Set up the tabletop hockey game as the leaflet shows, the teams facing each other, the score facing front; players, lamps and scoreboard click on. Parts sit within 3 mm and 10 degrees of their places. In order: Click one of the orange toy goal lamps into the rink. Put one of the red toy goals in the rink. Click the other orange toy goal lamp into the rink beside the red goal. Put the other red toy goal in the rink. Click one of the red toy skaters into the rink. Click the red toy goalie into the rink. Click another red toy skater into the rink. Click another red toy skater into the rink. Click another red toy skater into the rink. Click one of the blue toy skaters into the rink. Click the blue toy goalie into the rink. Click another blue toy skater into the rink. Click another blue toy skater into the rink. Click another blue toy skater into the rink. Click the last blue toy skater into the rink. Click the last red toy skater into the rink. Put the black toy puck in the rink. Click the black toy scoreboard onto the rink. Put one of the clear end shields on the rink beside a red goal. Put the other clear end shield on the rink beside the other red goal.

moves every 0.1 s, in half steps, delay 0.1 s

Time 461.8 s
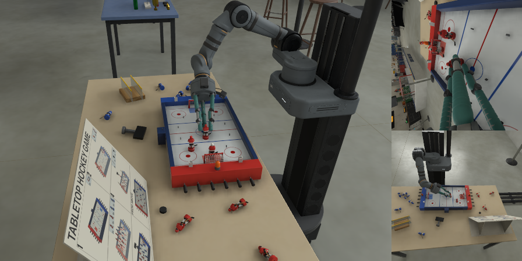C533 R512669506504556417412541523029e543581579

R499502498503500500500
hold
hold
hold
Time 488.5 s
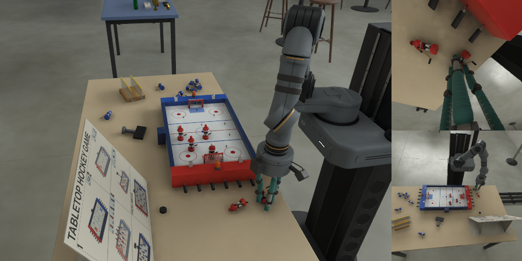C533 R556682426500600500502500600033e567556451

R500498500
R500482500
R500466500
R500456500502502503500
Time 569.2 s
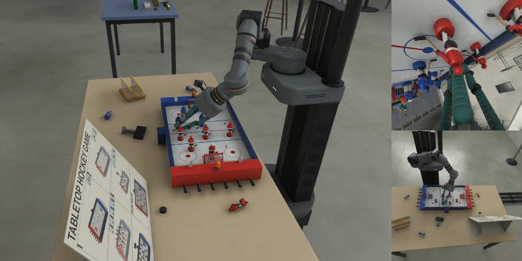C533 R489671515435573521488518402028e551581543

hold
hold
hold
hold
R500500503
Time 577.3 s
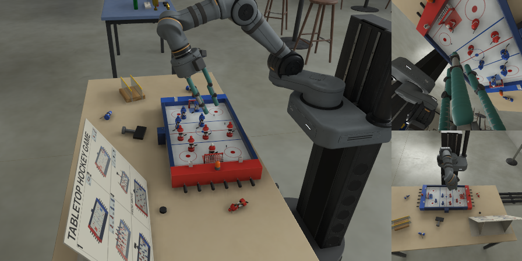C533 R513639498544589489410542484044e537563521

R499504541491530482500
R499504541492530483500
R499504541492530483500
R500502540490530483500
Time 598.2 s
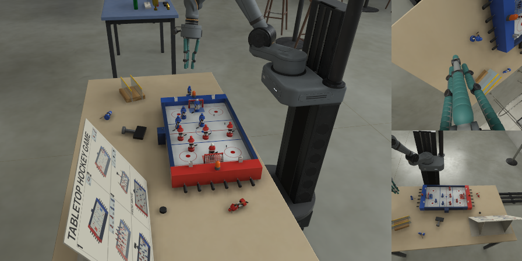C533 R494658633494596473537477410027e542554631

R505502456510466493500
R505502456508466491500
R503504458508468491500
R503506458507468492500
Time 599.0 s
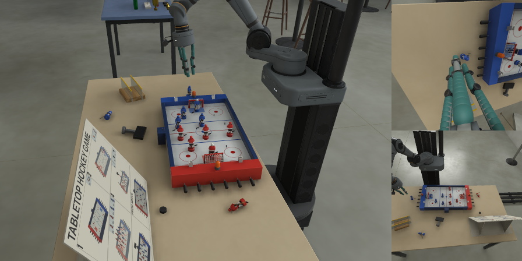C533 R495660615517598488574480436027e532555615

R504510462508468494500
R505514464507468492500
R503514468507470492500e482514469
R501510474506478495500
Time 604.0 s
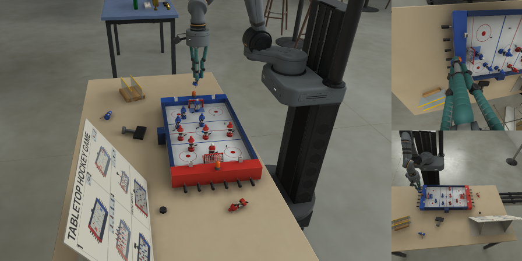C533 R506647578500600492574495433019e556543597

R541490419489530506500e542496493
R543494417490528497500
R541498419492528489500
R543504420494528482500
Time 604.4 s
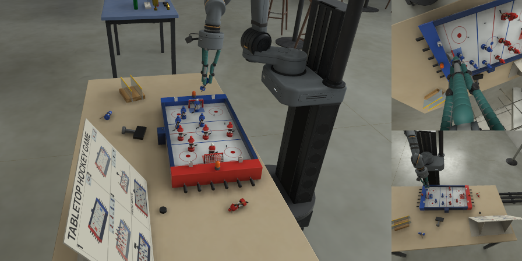C533 R514645560491599486557493418019e566542594

R543510420496528478500
R542514423495528476500
R542522426498526477500
R539530428499526478500
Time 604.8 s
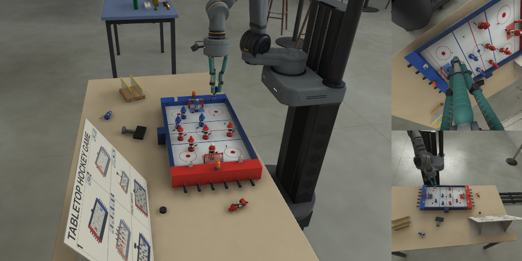C533 R523646543503598482536483408019e562542585

R536540435500524480500
R530548447500522483500
R519550466499516488500
R510544480500510493500
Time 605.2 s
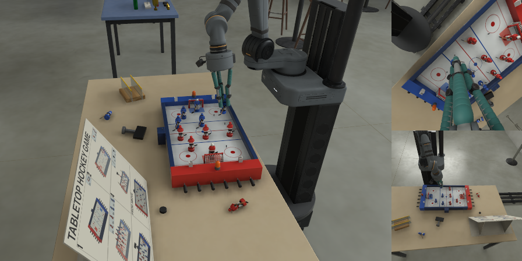C533 R530655528515597480515478404019e556543567

R504530492
R502516499
R501506502
hold
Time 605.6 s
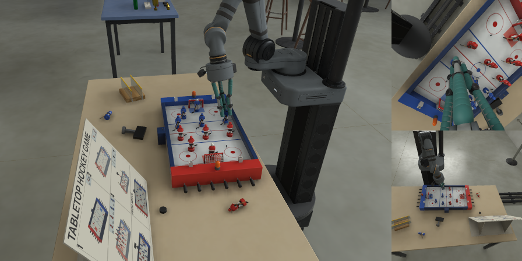C533 R532662525517596479510477403019e550545561

hold
R499500498
R496502498499500498500
R496502498
R496506498
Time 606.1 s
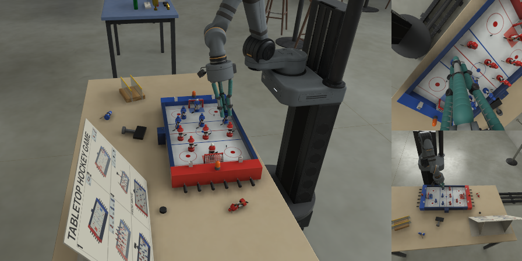C533 R532663525517596479510477403019e549545561

R500508500500500500490
R500510500
R500510500
R500508500
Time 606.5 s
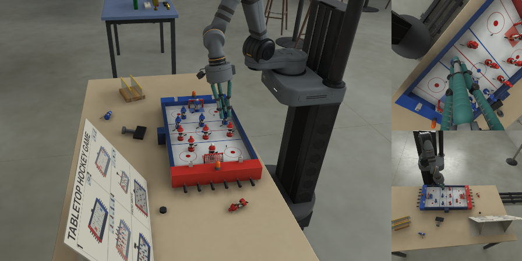C533 R531664525518596478510476403019e548546560

R500506500
R500508500
R499510498
R499512498
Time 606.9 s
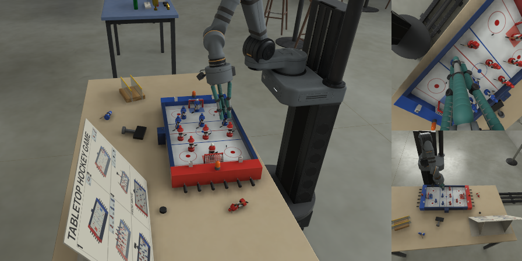C533 R531665525518596478510476403019e547546560

R499502498
hold
hold
hold
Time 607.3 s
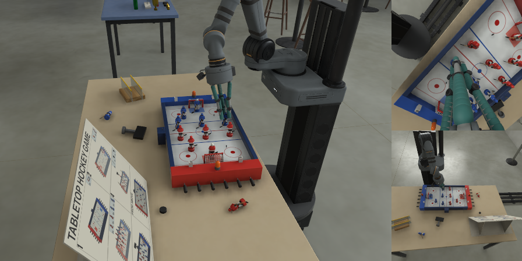C533 R531665525518596478510476403019e547546560

hold
hold
R499500498500500500504
hold
R499498498
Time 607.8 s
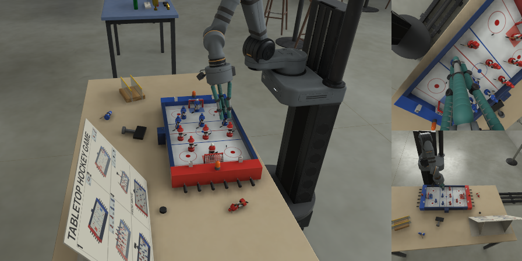C533 R531665525518596478510476403019e547546560

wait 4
R500500500
hold
hold
hold
R500500500500500500512
hold
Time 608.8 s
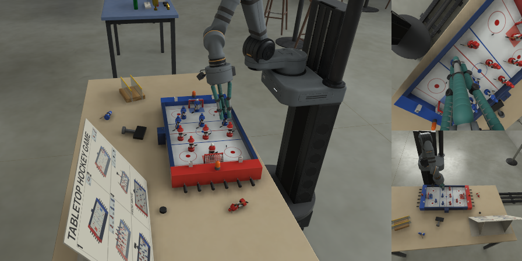C533 R531665525518596478510476403019e547546560

hold
hold
hold
hold
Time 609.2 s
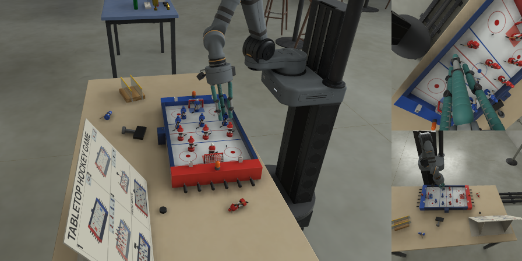C533 R531665525518596478510476403031e547546560

R498492501
R492470503500498500500
R486454508501494502540
R481452512502488503540
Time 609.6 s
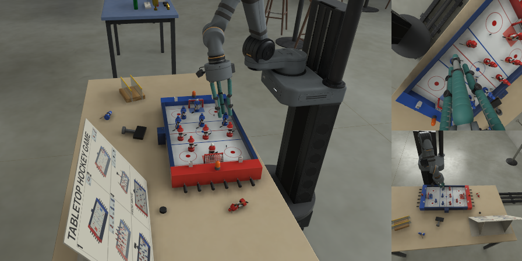C533 R530661526518596478511476404031e549545561

R477456512505480504540
R470462513506472505540
R466470511508468507538
R463476511509464508500
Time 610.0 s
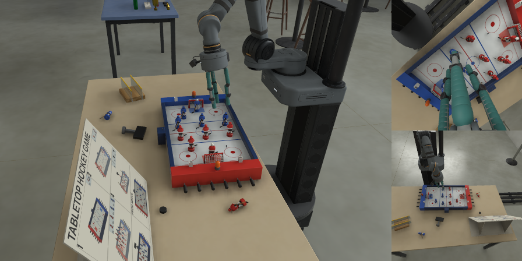C533 R525651529517597485528480406055e553544565

R460480510509464508500
R457484510509464508500
R456486511509464508500
R456488511509466508500
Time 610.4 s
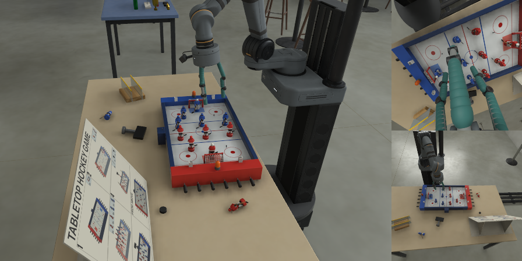C533 R516647531514599496554489416080e550545563

R453490511507466510500
R453494511507464510500
R453494511507464510500
R452494509508466511500
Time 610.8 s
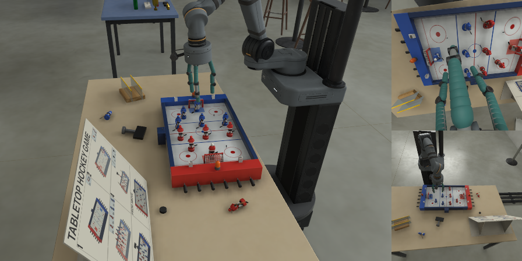C533 R506645534508600505575497434080e546547560

R453496511510466510500
R453496511509466508500
R452498509507466510500
R452498509507464510500
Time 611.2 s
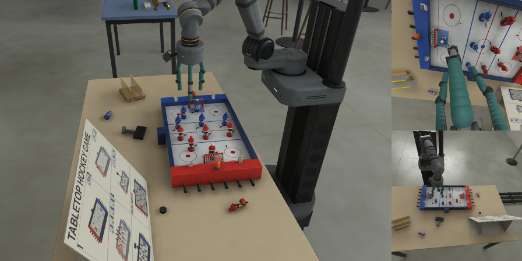C533 R495644537499599512589506455080e542548558

R452498509507464510500
R452500509507466510500
R452500509507466510500
R452500509508464511500
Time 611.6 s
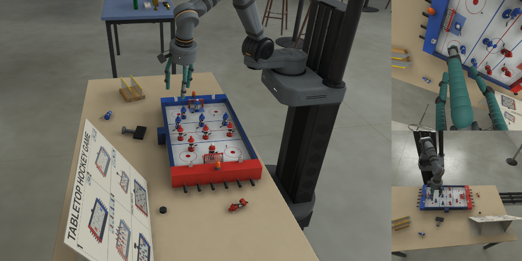C533 R485644539489598516597514481080e539550557

R450502507508464511500
R450502507509466508500
R450502510510466507500
R450504510513466508500
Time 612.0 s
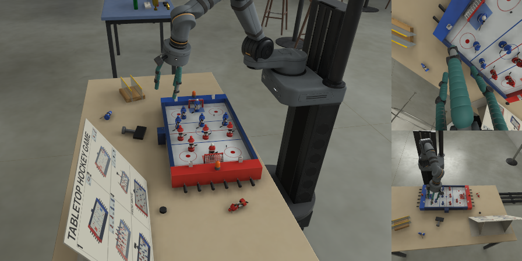C533 R474644541478596519598520509080e537551557

R452504509513466508500
R453504508513468508500
R452504509515468506500
R452504509516468505500
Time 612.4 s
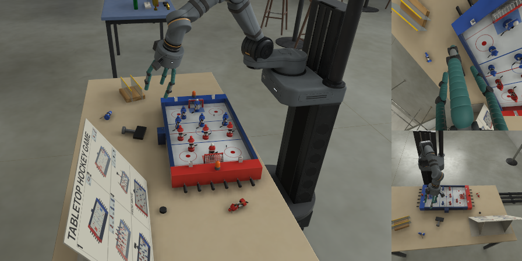C533 R464645543469593522591522536080e533554556

R452506509519468506500
R452506509519468506500
R453506508519468506500
R452508509519470506500
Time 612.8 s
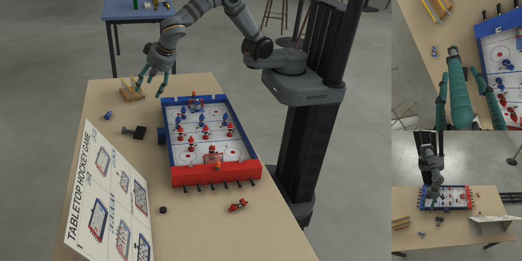C533 R453647546461588526578517560080e529557554

R453510508519470506500
R453510508518468504500
R453508508516468505500
R453510508519468506500
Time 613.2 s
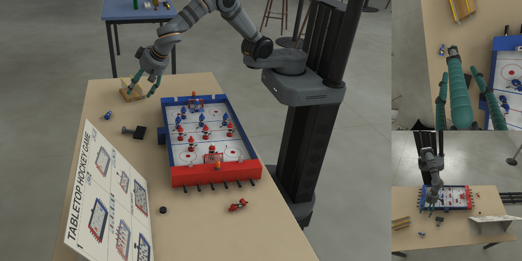C533 R443649548452583528561508579080e525561553

R454512505519468506500
R454514505519468506500
R454514509519470506500
R456514508519468506500
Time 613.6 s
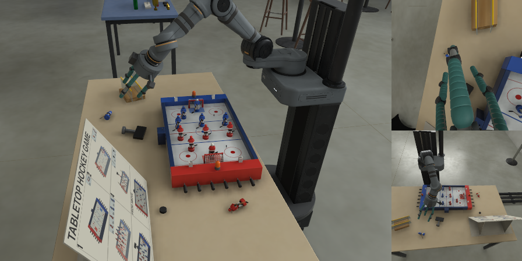C533 R433652550443577528541497591080e520564553

R456518505519468506500
R455518504518468504500
R456520505516468505500
R459522506518468507500
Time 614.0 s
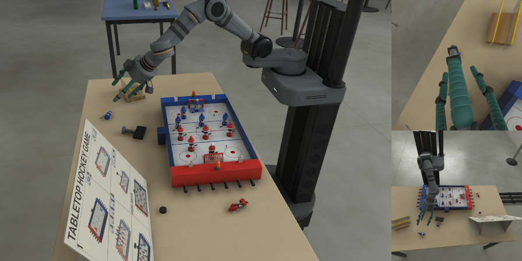C533 R423656552435572524518484597080e516569555

R461526505519468506500
R462528503519470506500
R465530504518470504500
R467532503515472504500
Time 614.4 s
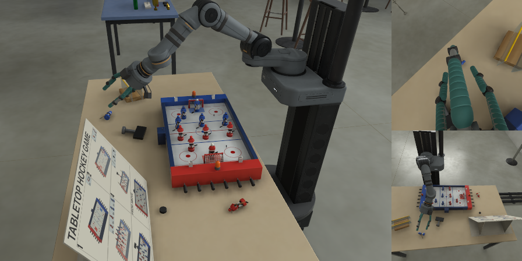C533 R415662553428567518496470595080e511575558

R471532504512476503500
R478528501508484504500
R486518501504492502500
R494508499
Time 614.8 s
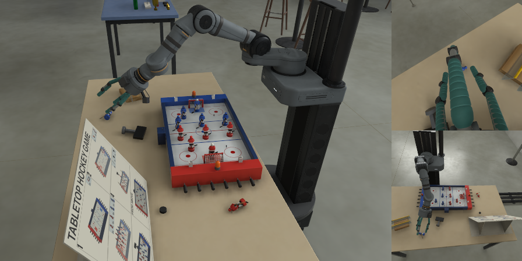C533 R409668554425565513482461590080e507582561

hold
hold
hold
hold
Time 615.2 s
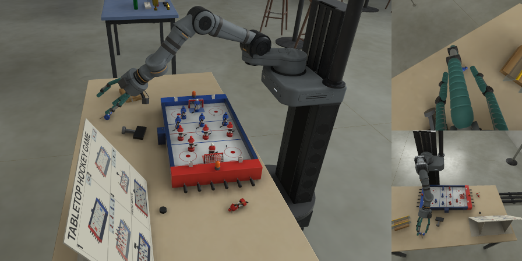C533 R409669554425565512482461590080e506583562

R498510501498502501500
R496522505
R491530504498502501500
R487530502
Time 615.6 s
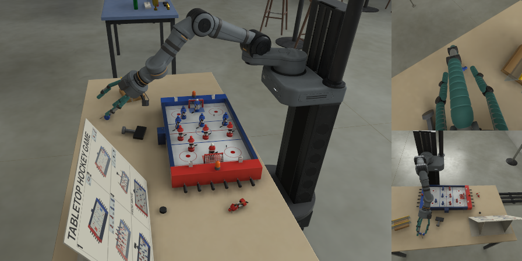C533 R408672555424564513483462591080e505585562

R490526503
R491520502
R491512502
R494508502500500500484
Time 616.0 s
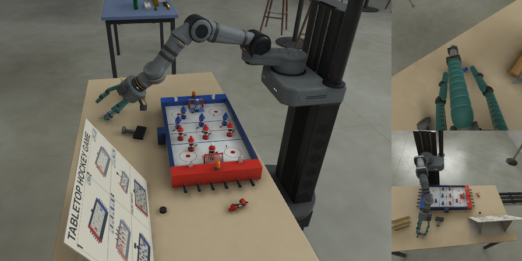C533 R406677555424564513483462591080e503590562

R497502500
R499500498
R499500498
hold
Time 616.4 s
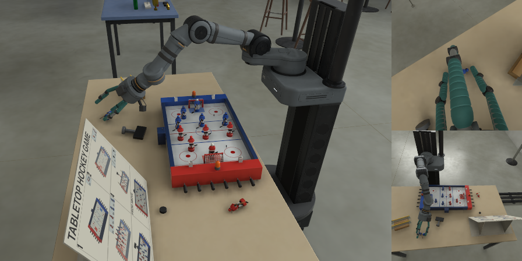C533 R405678555424564513483462591079e503592562

hold
hold
hold
R500498500500500500494
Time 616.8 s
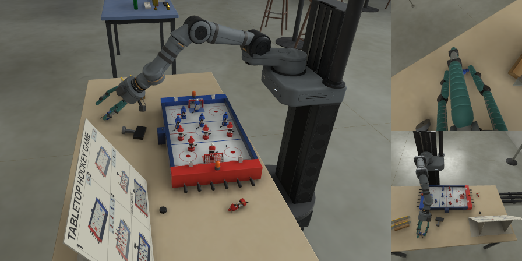C533 R405678555424564513483462591068e503592562

R500484500
R500470500
R501468502
R501478502
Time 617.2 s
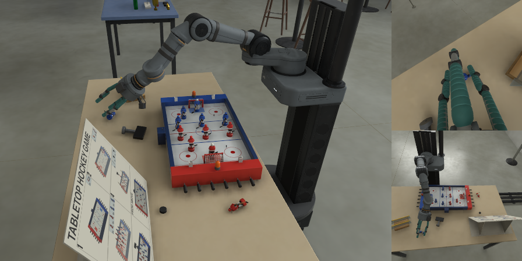C533 R405674555424564513483462591062e503589562

R500492500
hold
R500500500500500500473
R501492502492502496500
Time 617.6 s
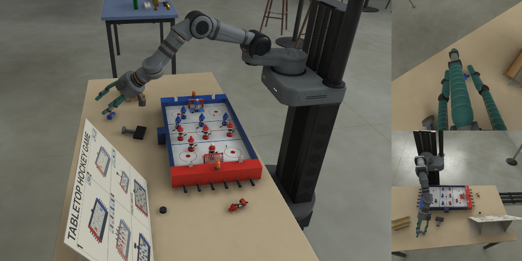C533 R405672555424564513483462591063e504587562

R504484502483506490500
R505480504478508487500
R506484501476506485500
R504488502476506485500
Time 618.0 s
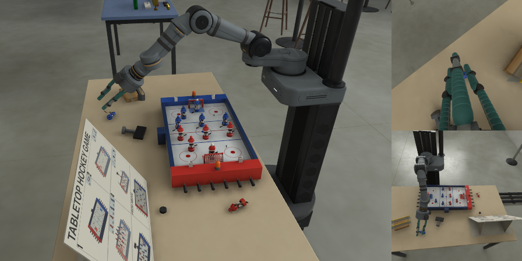C533 R406669556429570507485476596036e504583564

R504488502476508488500
R505486504477508490500
R508488507478506487500
R509490506472506483500
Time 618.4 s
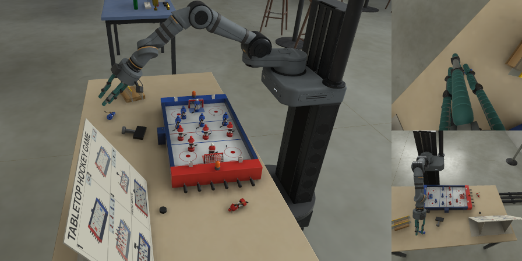C533 R407665556435576498490494599035e504579568

R512490506468508481500
R515490506467508483500
R515492506467508483500
R514496509467508483500
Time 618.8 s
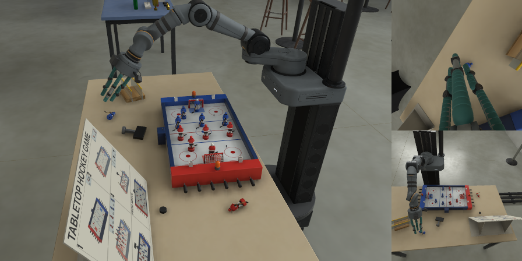C533 R409663558443581485497517599036e504580578

R514500509467506483500
R516502511468506484500
R516506511470508483500
R514508509468508481500
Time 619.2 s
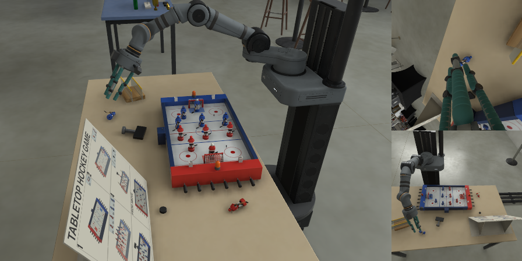C533 R412662561451581468506539592036e504583588

R512514509467508483500
R509516506468510484500
R508518501470508483500
R506518498470508483500
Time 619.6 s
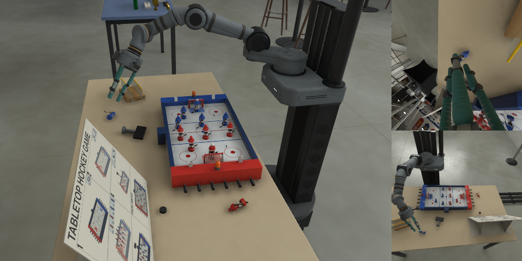C533 R414665562458577453518558579036e502588597

R500520497470508483500
R499520496472508486500
R501518494477508490500
R501514494484504492500
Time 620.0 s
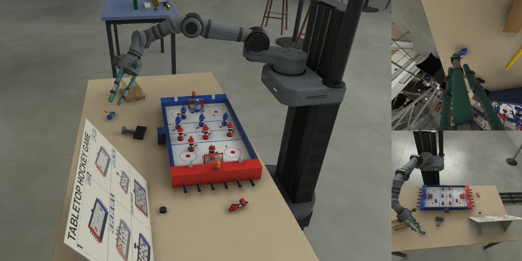C533 R414669561463570439530571563035e498599602

R499508498491502494500
hold
hold
hold
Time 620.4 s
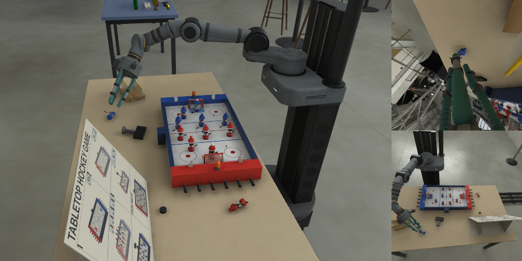C533 R414671560464567435533574558035e497604603

hold
R496512498
R494524495500502503500
R491532492
